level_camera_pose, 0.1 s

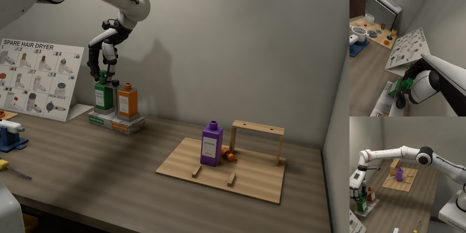R -252 307 1131, -1 100 0, -82 -1 58, 24, tips 21 44 176, 34 89 178, 9 89 178, -14 58 82, -31 58 74. Base. Camera 1306, 1 37 93, 100 -4 0
R437577533499600500418499558024t500500500i500500500m500500500r500500500l500500500 B500500500

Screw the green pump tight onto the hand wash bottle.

R437576533500600500419500559009t501514496i499493498m500493497r499502498l500501498
